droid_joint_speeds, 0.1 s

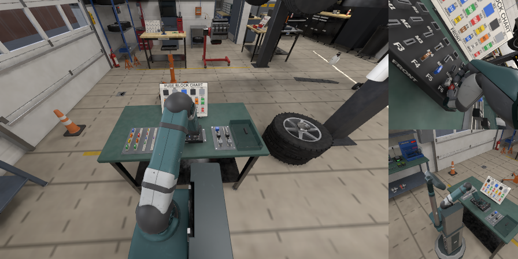R joints 105 47 107 -13 -21, -83 -561 41, -22 -1 -98, 3 -100 0, 12, tips 17 28 106, 17 67 107, 6 43 74. Torso joints 745. Base. Head -90 47. Camera -60 93 817, 0 -69 -73, -100 0 0

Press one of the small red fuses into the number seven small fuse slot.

[0.01, 0.02, -0.02, 0.00, -0.01, 0.87, 0.000, 0.000, 0.000, 0.000, 0.000, 0.000, 0.000, 0.000, 0.000, 0.000, 0.000, 0.000, 0.00, 0.00, 0.00]
